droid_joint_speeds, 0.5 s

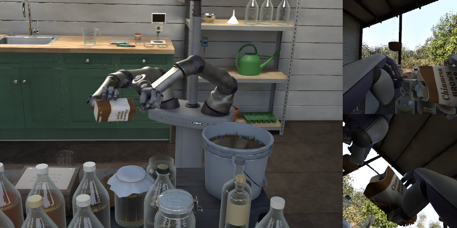R joints 3 71 34 131 52 -158, 852 -83 318, 92 38 -11, 4 17 98, 78, tips 18 1 137, 27 97 139, 6 93 138, -16 96 134. L joints -28 65 67 -113 75 158, 778 36 297, 83 15 -54, -24 -78 -58, 0, tips 17 -41 112, 24 -58 113, 5 -37 100, -11 -28 77. Camera 2185 616 856, -89 -30 -35, -33 94 3

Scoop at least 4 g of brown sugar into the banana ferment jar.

[0.00, 0.00, 0.00, 0.00, 0.00, 0.00, 0.41, 0.000, 0.000, 0.000, 0.000, 0.000, 0.000, 0.000, 0.000, 0.000, 0.000, 0.000, 0.000, 0.00, -0.02, 0.03, 0.02, 0.01, 0.02, 1.00, 0.000, 0.000, 0.000, 0.000, 0.000, 0.000, 0.000, 0.000, 0.000, 0.000, 0.000, 0.000]
